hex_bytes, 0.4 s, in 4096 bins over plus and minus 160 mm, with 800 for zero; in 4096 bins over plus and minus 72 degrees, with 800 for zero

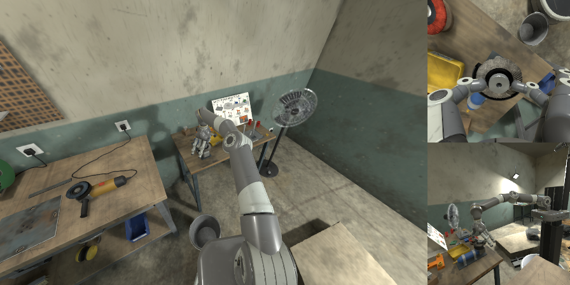R -69 759 790, 0 100 0, -49 0 -87, 47, tips 0 -36 157, 30 116 164, 0 35 160, -30 117 163. Base. Head -8 43. Camera 875, 0 68 74, 100 0 0

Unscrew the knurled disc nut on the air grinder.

8078018027FC807CC5B1B8008008008008197E98008008008008237E1800800800800800
